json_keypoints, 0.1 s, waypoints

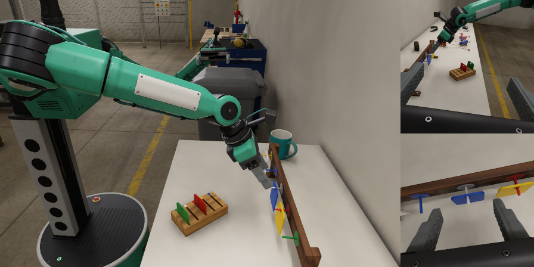R 787 -429 154, 57 -1 -82, -2 -100 -1, 67. L 632 84 323, -1 -100 -7, -100 1 -6, 110. Camera 664 -963 550, -7 88 -47, 100 8 0
{"right": {"points": [719.3, -427.8, 253.3, 788.1, -385.4, 154.7, 786.3, -471.9, 154.1]}, "left": {"points": [633.2, 203.3, 331.7, 567.3, 84.4, 319.2, 697.1, 82.8, 327.2]}}

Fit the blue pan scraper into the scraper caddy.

{"right": {"points": [734.3, -429.3, 221.3, 803.1, -386.8, 122.6, 801.3, -473.3, 122.1]}, "left": {"points": [632.9, 203.0, 331.5, 567.1, 84.1, 319.0, 696.8, 82.5, 327.1]}}
